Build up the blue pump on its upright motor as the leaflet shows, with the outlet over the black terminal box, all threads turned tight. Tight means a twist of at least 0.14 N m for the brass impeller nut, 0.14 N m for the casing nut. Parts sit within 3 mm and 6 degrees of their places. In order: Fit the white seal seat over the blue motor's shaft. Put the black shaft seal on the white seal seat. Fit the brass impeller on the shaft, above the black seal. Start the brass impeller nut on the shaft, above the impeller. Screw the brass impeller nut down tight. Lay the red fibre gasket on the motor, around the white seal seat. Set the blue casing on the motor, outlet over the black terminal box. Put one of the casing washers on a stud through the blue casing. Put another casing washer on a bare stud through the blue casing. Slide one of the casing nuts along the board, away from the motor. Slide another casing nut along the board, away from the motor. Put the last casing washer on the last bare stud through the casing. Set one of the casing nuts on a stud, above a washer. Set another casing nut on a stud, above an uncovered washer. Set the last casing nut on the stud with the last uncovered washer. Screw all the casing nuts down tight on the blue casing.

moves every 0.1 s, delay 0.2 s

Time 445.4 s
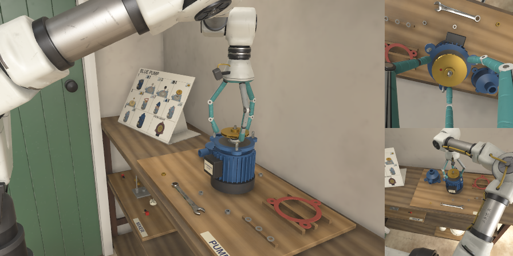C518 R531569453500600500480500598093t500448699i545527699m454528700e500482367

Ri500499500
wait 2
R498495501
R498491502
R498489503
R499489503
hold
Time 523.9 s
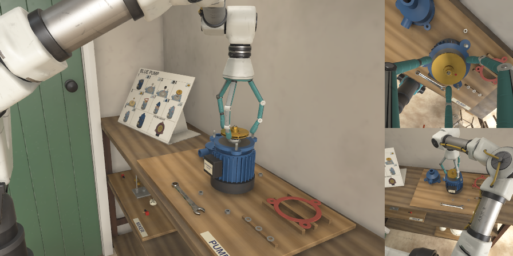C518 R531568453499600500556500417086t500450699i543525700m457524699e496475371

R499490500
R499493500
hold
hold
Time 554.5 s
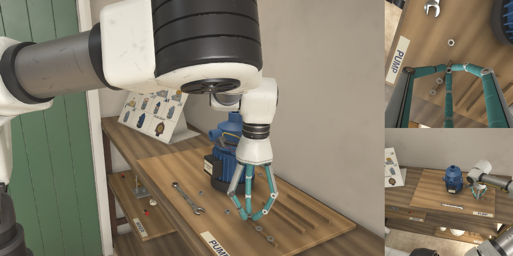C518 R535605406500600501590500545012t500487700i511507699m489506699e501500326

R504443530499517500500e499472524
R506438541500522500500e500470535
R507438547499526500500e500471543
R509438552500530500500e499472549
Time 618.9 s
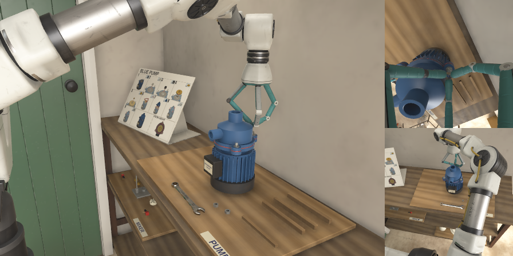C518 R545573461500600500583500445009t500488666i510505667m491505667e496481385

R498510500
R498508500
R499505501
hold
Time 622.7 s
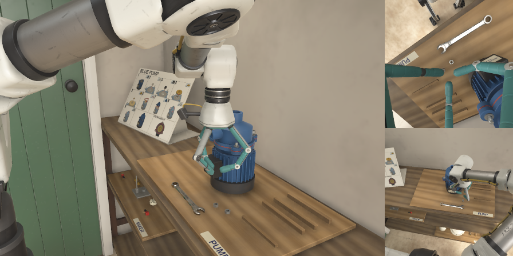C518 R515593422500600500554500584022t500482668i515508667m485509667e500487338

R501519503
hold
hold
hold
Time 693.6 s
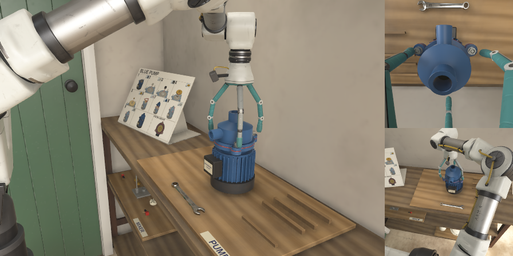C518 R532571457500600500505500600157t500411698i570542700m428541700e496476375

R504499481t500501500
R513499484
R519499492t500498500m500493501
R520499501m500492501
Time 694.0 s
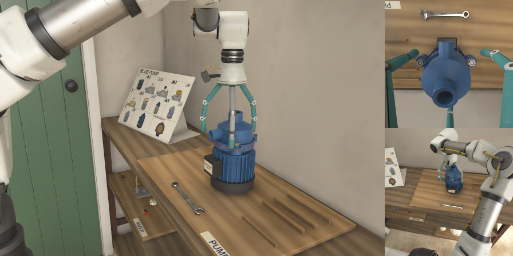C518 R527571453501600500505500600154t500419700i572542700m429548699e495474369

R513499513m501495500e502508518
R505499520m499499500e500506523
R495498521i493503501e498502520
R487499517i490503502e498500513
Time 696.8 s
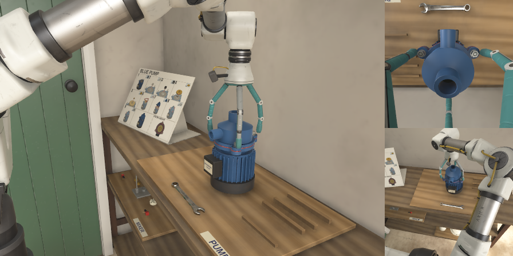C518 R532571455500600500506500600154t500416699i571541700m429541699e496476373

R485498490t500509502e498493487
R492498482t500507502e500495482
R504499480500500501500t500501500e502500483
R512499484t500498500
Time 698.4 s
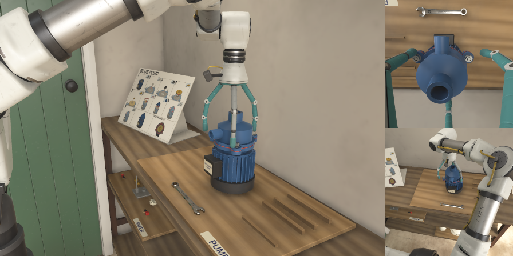C518 R527571456500600500505500600153t500417700i571542700m428541699e495475373

R518499492t500498500m500493501e503505501
R520499501t500499500m500492501
R513499513m501495501
R506499521m500499500
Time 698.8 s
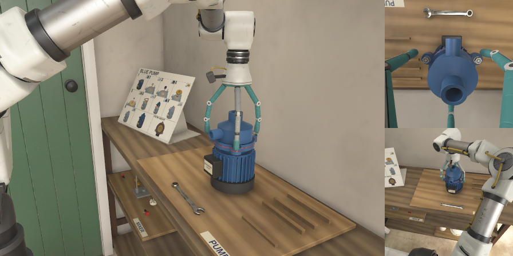C518 R531571451499600500505500600154t500418700i571542700m427544699e496475368

R496499522i493503501m499500500
R487499518i491503501
R479498506i498500500
R476497497e497492492
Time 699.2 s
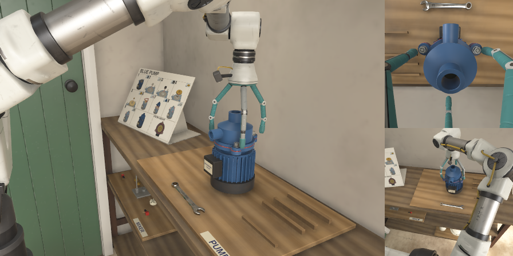C518 R534571456499600500505500600154t500417700i573541699m429541700e496478374

R480497489t500508502i501500500e498492485
R490499483t500507502e499494482
R504500481t500501500
R513500484
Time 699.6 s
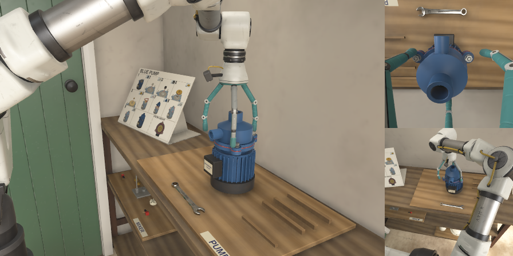C518 R527571456500600500505500600153t500417700i571541700m428541700e495475373

R518499492t500498499
R520499501t500499500m500492501
R513499513m501495500
R505498521m500499500
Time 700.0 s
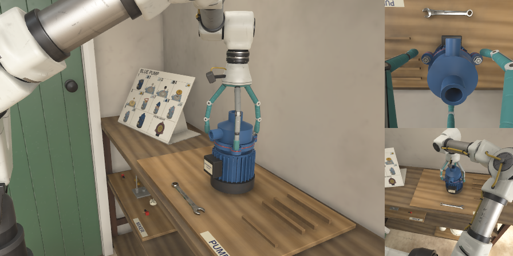C518 R531571451500600500505500600154t500418699i572542700m427545699e496475368

R495498522i493503501e498502520
R487498518i491503502
R480499507i497501501
R476498497i500501500
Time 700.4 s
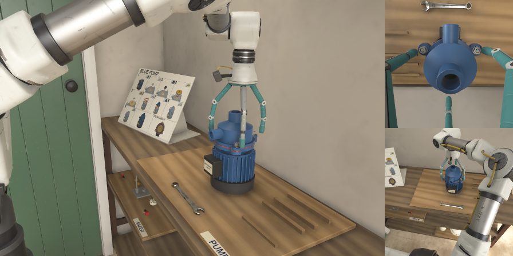C518 R534571456499600500505500600154t500417700i573541699m428541700e496478374

R480498489t500508502
R490499483t500507501i501500499
R504499481t500502500e502499483
R513499484t500499500e503503488
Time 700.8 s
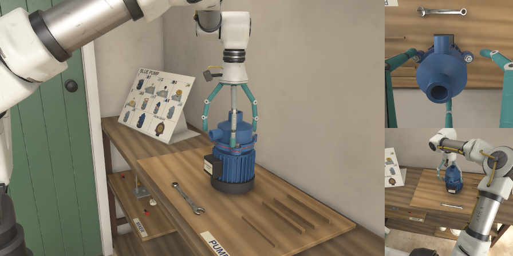C518 R527571456500600500505500600153t500417700i571542700m428541700e495475373

R519499492e504507499
R520500501m499493501e504510509
R514500513m500494501
R505499521m500498500
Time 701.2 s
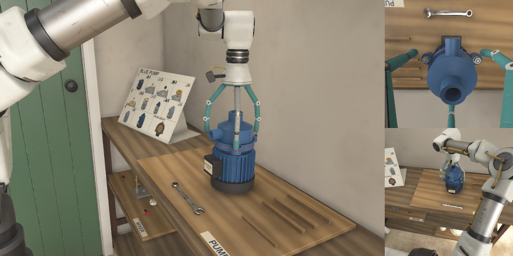C518 R530571451500600500505500600155t500417700i571542699m428546699e496475368

R495498522i492503502
R487498517i491502503m500501500
R480498506i498500501
R476498497e497491492
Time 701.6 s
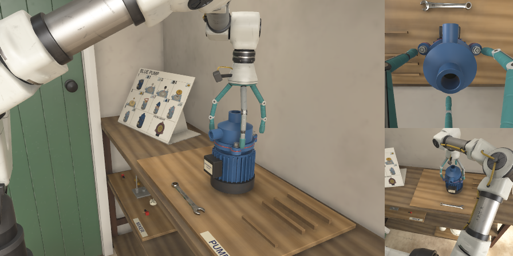C518 R534571456499600500505500600154t500417700i573542699m428541700e496478374

R480498489t500508502i501499500e497490486
R490498483t500507501i501499499
R504500481t500501500
R513500484
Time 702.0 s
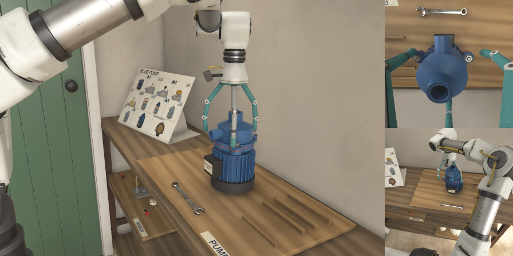C518 R527571456500600500505500600153t500417700i571542700m428542700e495474373

R518499492t500498500
R519499501m500492501
R513499514m501495500
R505499520i498501501m500498500
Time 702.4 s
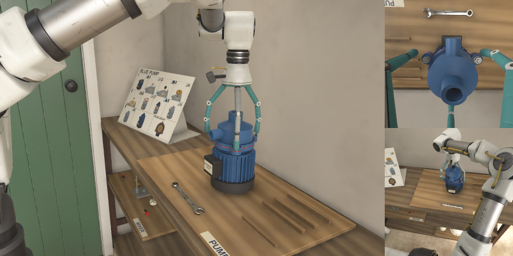C518 R531571451499600500505500600154t500418700i571541699m427545699e496475368

R495498513m499500500e498500511
R488498503i492503502
R487498496i497501501
R491498496i499500500
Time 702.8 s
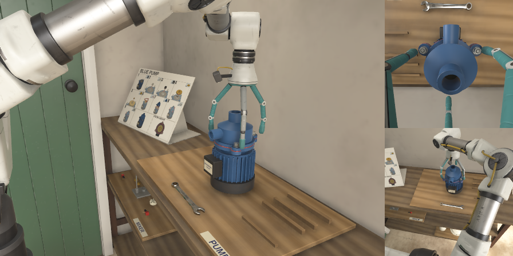C518 R534571455499600500505500600154t500417700i574541699m428541700e496477373

hold
hold
hold
R502499502500500499500
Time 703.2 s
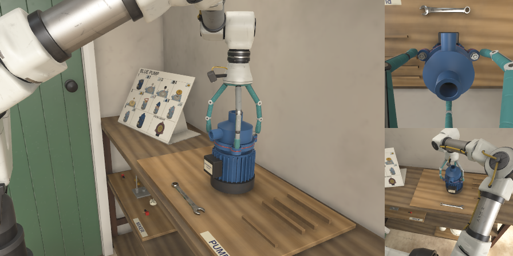C518 R531571454500600500506500600153t500417700i571541700m428542700e496476372

R504500504
R501500510
R495500514
R488499509
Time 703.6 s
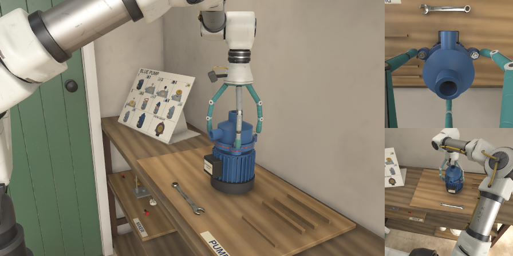C518 R531571454500600500506500600153t500417700i571541700m428542700e496476372

R482499500t500506501e497493498
R484498490t500509502e498492487
R491498482t500508502e500494482
R503499480t500501500
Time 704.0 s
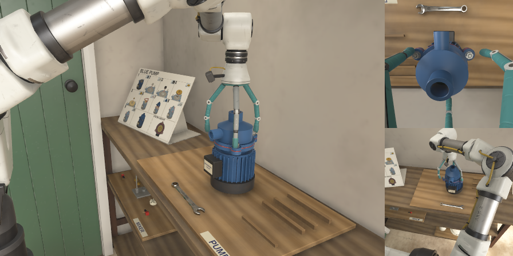C518 R529572457500600500505500600156t500413699i571541700m428542700e495475374

R513499484t500498500
R519499493
R520499501t500499500m500492501
R513499513m501494501
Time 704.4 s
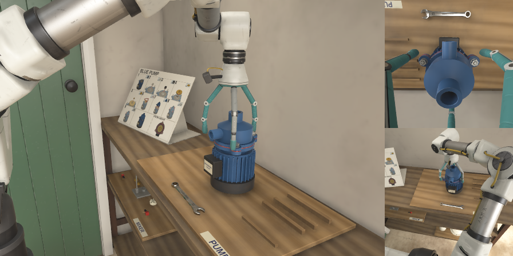C518 R528571452500600500504500600154t500418700i571541700m430551699e495474368

R506498521m500498500
R496498522i494503501m499500500e498503519
R487499518i491503501e496498514
R479499506i497501501e496493503
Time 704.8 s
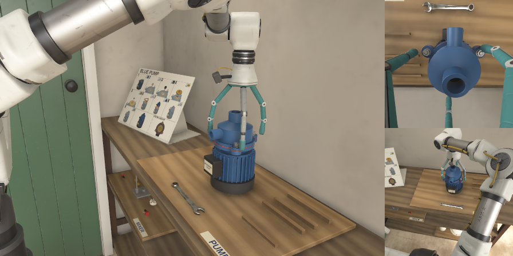C518 R534572453500600500504500600155t500417700i579538698m429540700e497477372

R476498497i500501500
R480498489t500508502
R490499483t500507501
R504500481t500501500
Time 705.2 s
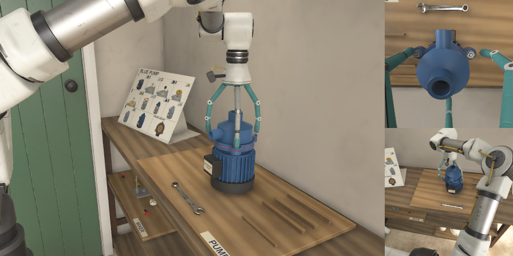C518 R529572456500600500505500600156t500413699i571542700m428542700e495475374

R513499484
R519499492t500498500
R520499501m499492501
R513499513m501495500e502508519
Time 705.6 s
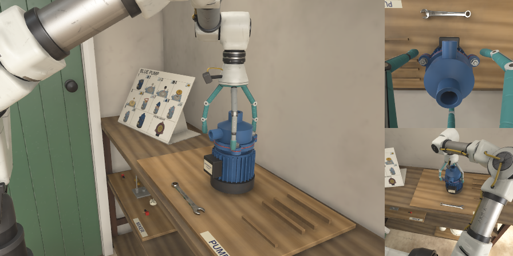C518 R528571452500600500504500600155t500418700i572542700m430550699e496474368

R505498521m500498500
R495498522i493503501m499500500
R487499518i491503502
R480499506i497501501
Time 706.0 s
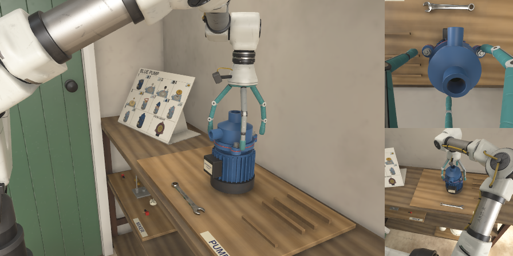C518 R534572453500600500505500600156t500417700i580538698m429540700e496477372

R477498497i499501500
R480498489t500508502e497491486
R490499483t500507501i501500500
R503499481t500502500
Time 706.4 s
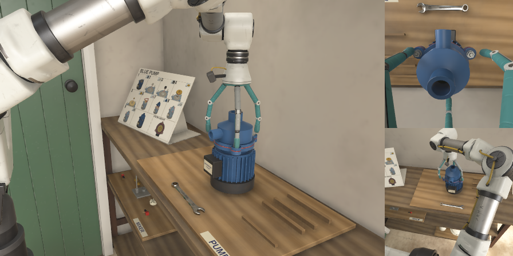C518 R529572456500600500505500600156t500412699i571542700m428542700e496476374

R512499484t500499500
R519499492t500498500m500493501
R520499501m501492501
R513499513m501495500
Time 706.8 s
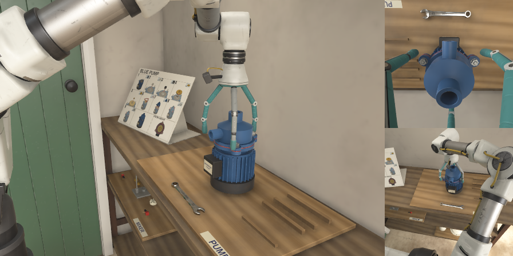C518 R528571452500600500504500600155t500418700i572542700m429550699e495474368

R505498521m500499500
R496498522i493503501e498502520
R487499518i490503501
R480499507i497500500
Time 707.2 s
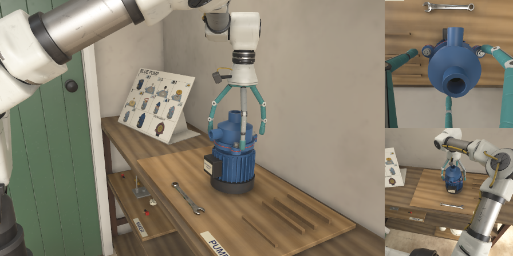C518 R534572453500600500505500600156t500417700i579539699m429540700e497477372

R476498497i500500499
R480498489t500508502i502500500
R490498483t500507501
R504499481t500502500e501498484
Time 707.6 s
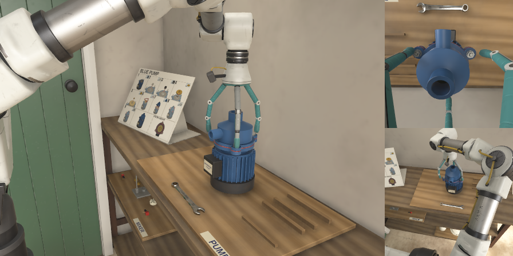C518 R529572457500600500505500600156t500412699i570542699m428541700e495475374

R513499484t500499500
R518499492
R520500501t500499500m498493501
R513500512m500495500
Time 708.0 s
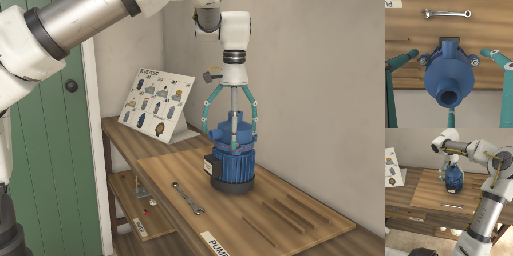C518 R529571452500600500504500600154t500418700i572542700m431550699e495474369

R505499521m500499500
R495498522i492502501
R487498518i490502502
R480499506i497500501e496493502
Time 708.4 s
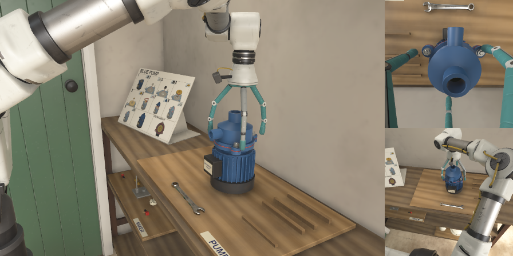C518 R534572454500600500505500600156t500417700i579539698m428541700e496477372

R477498497i500501500
R480498489t500507502
R489498483t500507501
R503499481t500502500i501500500
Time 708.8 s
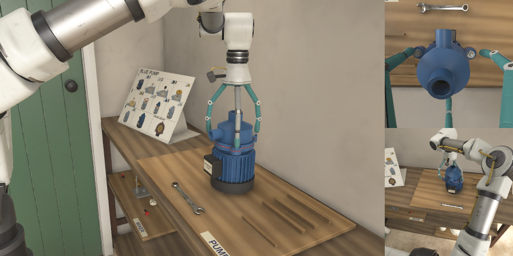C518 R529572456500600500505500600156t500412699i571541700m428541700e495475374

R513499484t500499500
R519499492
R520499501t500499500m499493501e503508510
R513499513m500495501
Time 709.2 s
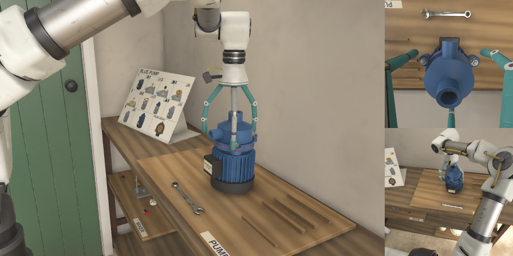C518 R528571452500600500504500600155t500418700i572542700m431550699e495474368

R505498520m500498500
R495498513i493503501m499499500
R487499503i491503501
R487499496i496501500
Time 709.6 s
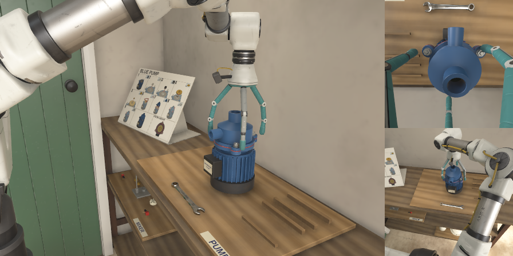C518 R534572453500600500505500600157t500417700i580538699m428541700e496476373

Ri499500500
R497499500i501500500
hold
R498499501
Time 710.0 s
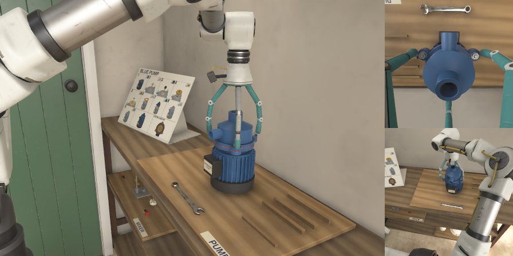C518 R531571454500600500506500600153t500417700i570542700m428541700e496475372

hold
R501498502500501500500
R503499504
R500499510
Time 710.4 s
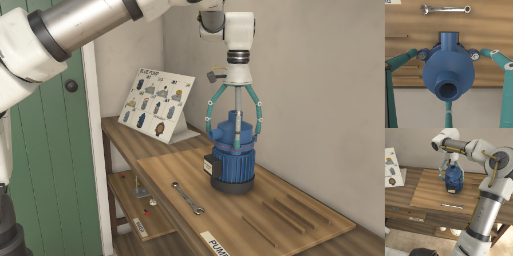C518 R531572454500600500506500600153t500417700i572541700m428541700e496475372

R495499514
R487499509e498498507
R482499500t500506501e497493497
R484498489t500509502
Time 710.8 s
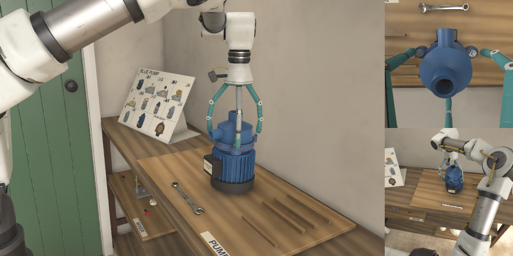C518 R531572456500600500507500600157t500412699i572541700m428541700e496476374

R492499482t500507501
R504499480t500501500
R512500484t500498500
R518499492m500493500
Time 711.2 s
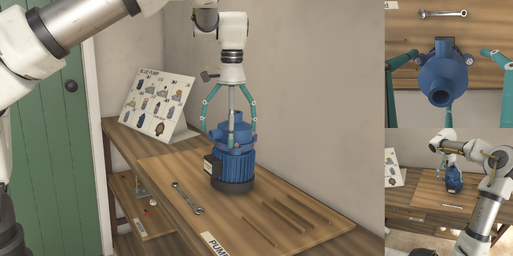C518 R527571454500600500506500600152t500419700i572541700m428543700e495473371

R520499501m500492501
R514499513m501494501e502509518
R506499521m500499500e499505525
R495498522i494503501m499500500e498503519
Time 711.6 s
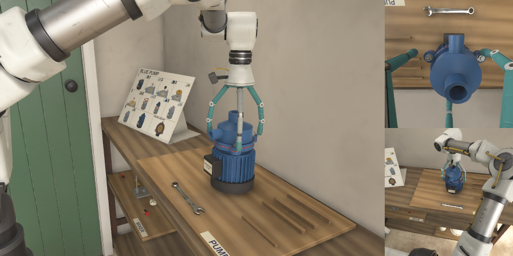C518 R532572451500600500506500600154t500417700i574541699m429542699e496476369

R487498517i491503502e498500513
R479499506i497501501e497495501
R476498497i499501500
R479498489t500508502
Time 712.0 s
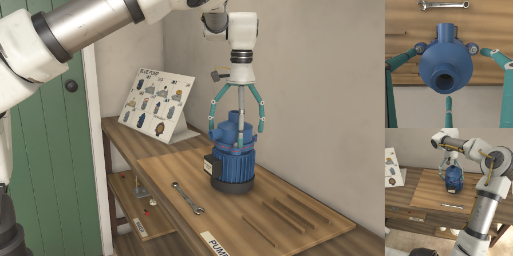C518 R533572457500600500506500600155t500414699i572541700m428541700e496477375

R490498483t500506501
R504500481t500501500i501500500
R513499484t500499500
R519499492
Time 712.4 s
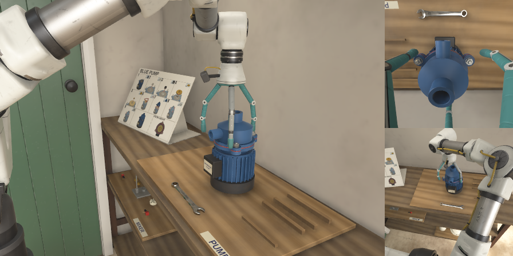C518 R526571454501600500506500600153t500418700i571542700m428543700e495473371

R520499501m499492501
R514500513m501494501e501507519
R505499521m500498500e500506524
R495498522i493503501
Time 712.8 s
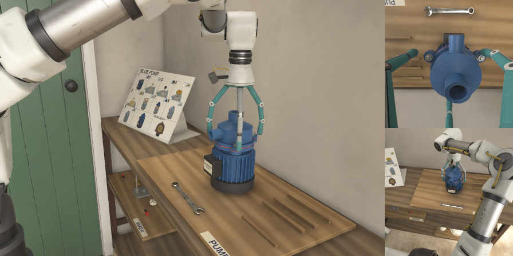C518 R532572451500600500506500600155t500417700i574541699m428543700e496476369

R487499517i490503501m500501500
R480499506i497500500
R476498497t500503500i501500500
R480498489t500507501
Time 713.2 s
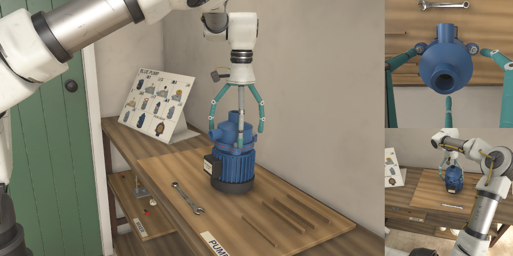C518 R533572457500600500506500600155t500414699i571542700m428541700e496477375

R490498483t500506501i501500500e500495483
R504499481t500501501e501498484
R512499484t500499500m500498500
R518499492
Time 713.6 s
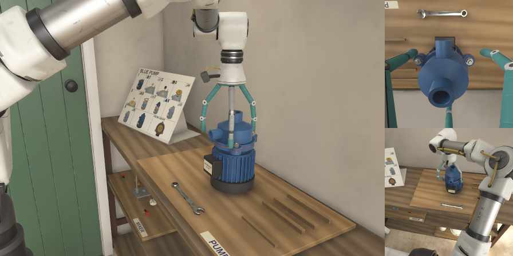C518 R527572454500600500506500600153t500418699i572542700m428543700e495474371

R520499501m499493500
R514499512m500492500
R506499521m499498500
R496498522
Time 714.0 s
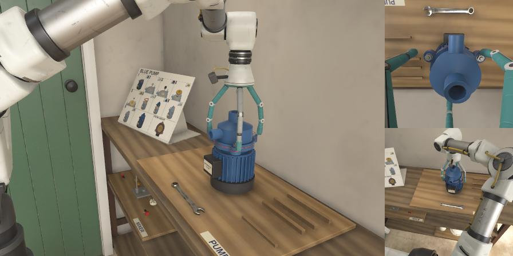C518 R532572451500600500506500600154t500417699i574541699m429543699e496475369

R487499517i491503501m500501500e496497515
R479499506i497500500e496493504
R476498497t500503501i500499500
R480498489t500508502i501500500
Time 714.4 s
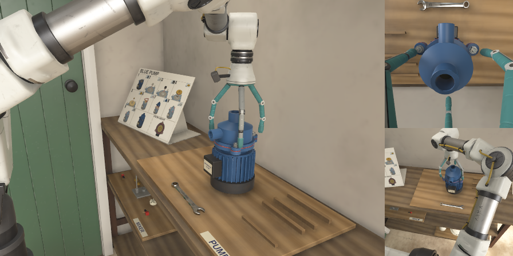C518 R533572457500600500506500600155t500414699i572542699m428541699e496477375

R491498483t500506501i501500500
R503499481t500501500
R512499484t500499500
R518499493
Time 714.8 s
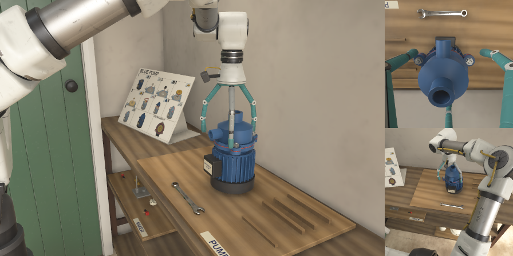C518 R527571454501600500506500600152t500418700i571541699m428543699e495473371

R521499501t500499500m498493501e504509510
R514500512m499492501e502508519
R506499520m500498501
R495498522m500499500
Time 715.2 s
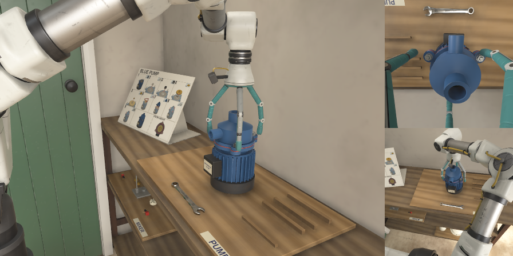C518 R532572451500600500506500600154t500417700i573541699m428543699e496476369

R487499518i492503502
R479499507i497501501m500501500
R476498497i499500500
R480498489t500508502e497491486
